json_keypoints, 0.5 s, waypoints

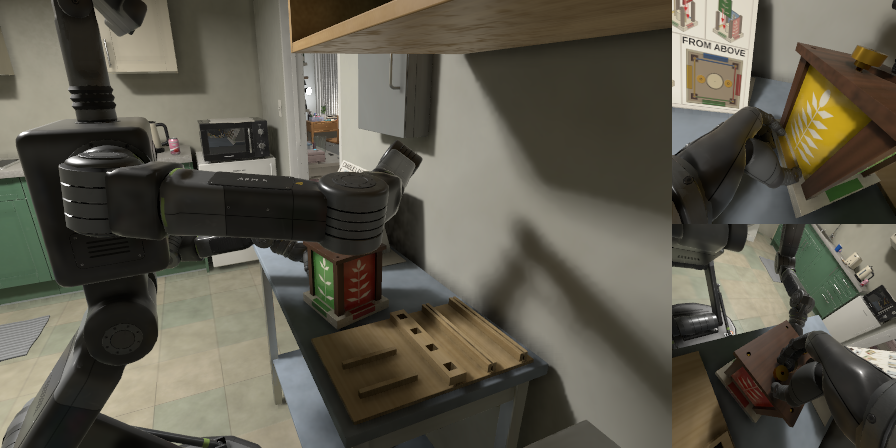R 466 -67 194, 0 0 -100, -52 85 0, 31, tips 15 24 124, 24 70 125, 6 70 125, -10 40 66, -21 40 59. L 448 50 38, 13 -75 -64, -99 -17 -1, 38, tips 17 -10 124, 16 -83 126, 6 -44 73, -10 -40 65, -21 -39 58. Base. Camera 94 -794 540, 38 86 -35, 91 -42 -2
{"right": {"points": [465.3, -66.5, 313.6, 478.8, -88.3, 193.6, 452.5, -44.9, 193.5], "thumb": [14.9, 24.2, 124.4], "index": [23.8, 69.8, 125.1], "middle": [6.3, 70.0, 125.3], "ring": [-9.8, 40.3, 65.9], "little": [-21.0, 39.6, 59.4]}, "left": {"points": [432.3, 140.6, 114.8, 419.9, 45.1, 37.6, 476.8, 54.9, 37.9], "thumb": [16.9, -10.4, 124.4], "index": [16.0, -82.9, 125.7], "middle": [6.3, -43.6, 72.9], "ring": [-9.7, -40.0, 65.2], "little": [-21.4, -39.5, 58.3]}, "base": [0.0, 0.0, 0.000]}

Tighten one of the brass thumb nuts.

{"right": {"points": [466.2, -64.1, 313.8, 481.4, -73.8, 193.9, 451.2, -55.6, 193.8], "thumb": [15.8, 36.1, 122.6], "index": [23.3, 63.5, 124.6], "middle": [6.3, 62.1, 123.8], "ring": [-9.8, 40.3, 63.9], "little": [-21.0, 39.6, 57.4]}, "left": {"points": [432.0, 140.5, 110.8, 418.1, 45.1, 33.3, 477.2, 55.4, 33.3], "thumb": [15.0, -8.9, 124.4], "index": [15.1, -83.8, 125.6], "middle": [6.3, -43.6, 72.3], "ring": [-9.8, -39.9, 65.2], "little": [-21.3, -39.5, 58.1]}, "base": [0.1, 0.2, 0.000]}
